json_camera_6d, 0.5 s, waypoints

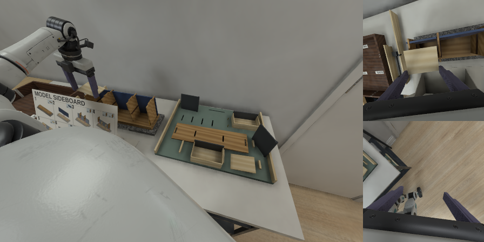R 455 279 65, 0 71 71, 37 66 -66, 128. L -463 -143 635, -23 64 73, 94 34 -1, 97. Base. Head 43 45. Camera 1364, 0 -71 -71
{"right": {"position": [0.455, 0.279, 0.065], "rotation": [0.928, -0.263, 0.265, 0.374, 0.655, -0.656], "gripper": 0.128}, "left": {"position": [-0.463, -0.143, 0.635], "rotation": [0.257, -0.683, 0.684, 0.939, 0.343, -0.010], "gripper": 0.097}, "base": [0.000, 0.000, 0.000], "head": [0.751, 0.784]}

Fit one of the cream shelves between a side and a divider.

{"right": {"position": [0.455, 0.279, 0.065], "rotation": [0.927, -0.263, 0.265, 0.374, 0.655, -0.657], "gripper": 0.128}, "left": {"position": [-0.463, -0.110, 0.669], "rotation": [0.263, -0.682, 0.683, 0.935, 0.354, -0.006], "gripper": 0.087}, "base": [0.000, 0.000, 0.000], "head": [0.749, 0.784]}
